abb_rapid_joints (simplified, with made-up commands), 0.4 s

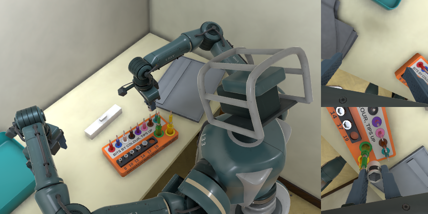R joints 113 17 -98 94 -67 98 4, 411 -51 208, -6 -17 -98, 94 -33 0, 25. L joints 121 54 -108 83 107 -100 42, 490 352 251, 0 0 -100, 26 -97 0, 110. Torso joints 267. Base. Camera -66 532 1060, 39 -53 -76, -80 -60 1
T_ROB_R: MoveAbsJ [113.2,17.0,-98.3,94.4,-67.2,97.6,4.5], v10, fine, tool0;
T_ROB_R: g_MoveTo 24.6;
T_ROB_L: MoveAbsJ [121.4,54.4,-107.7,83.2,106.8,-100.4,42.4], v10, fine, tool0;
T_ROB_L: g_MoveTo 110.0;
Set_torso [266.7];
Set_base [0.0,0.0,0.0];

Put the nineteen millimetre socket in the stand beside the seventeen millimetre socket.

T_ROB_R: MoveAbsJ [105.9,10.5,-101.9,99.5,-73.9,88.8,10.6], v300, fine, tool0;
T_ROB_R: g_MoveTo 0.1;
Set_base [0.0,-0.1,0.0];
